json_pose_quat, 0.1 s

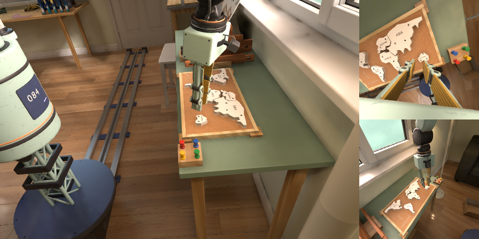R 702 -70 93, -12 9 -99, -53 -85 -1, 30. Camera 660 -680 504, -4 78 -62, 99 -3 -10
{"arm": {"position": [0.702, -0.070, 0.093], "rotation": [0.028, -0.959, 0.274, 0.070], "gripper": 0.030}}

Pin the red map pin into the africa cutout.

{"arm": {"position": [0.674, -0.127, 0.093], "rotation": [0.014, -0.947, 0.317, 0.046], "gripper": 0.025}}
